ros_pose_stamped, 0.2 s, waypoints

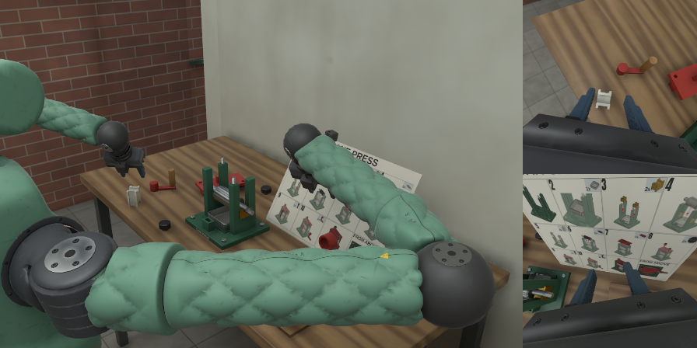R 737 -291 206, 58 5 -82, 9 -100 0, 50. L 650 346 112, 49 31 -82, 52 -85 -1, 52. Base. Camera -270 -845 784, 73 54 -42, 60 -80 0
right_pose: {position: {x: 0.7371, y: -0.2906, z: 0.2055}, orientation: {x: -0.952, y: -0.044, z: -0.303, w: 0.015}}
right_gripper: {position: 0.0496}
left_pose: {position: {x: 0.6496, y: 0.3457, z: 0.1120}, orientation: {x: -0.917, y: -0.257, z: -0.291, w: 0.087}}
left_gripper: {position: 0.0522}
base: {forward: 0.0000, left: 0.0000, turn_left: 0.000}

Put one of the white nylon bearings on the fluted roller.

right_pose: {position: {x: 0.7371, y: -0.2916, z: 0.2048}, orientation: {x: -0.952, y: -0.042, z: -0.304, w: 0.012}}
left_pose: {position: {x: 0.6465, y: 0.3534, z: 0.0960}, orientation: {x: -0.916, y: -0.261, z: -0.292, w: 0.090}}
